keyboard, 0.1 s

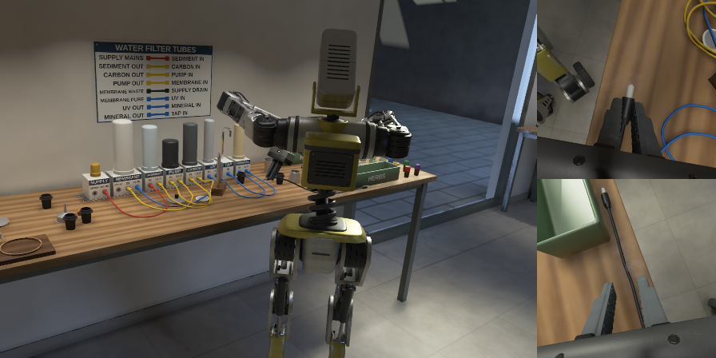R 367 632 2064, 44 87 24, 48 0 -88, 27. L 49 594 1845, -40 87 -29, -60 -1 80, 13. Base. Camera 727, 2 31 95, 100 -7 0

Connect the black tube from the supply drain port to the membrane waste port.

R> a5 w1 L> a22 r1 s8 x13
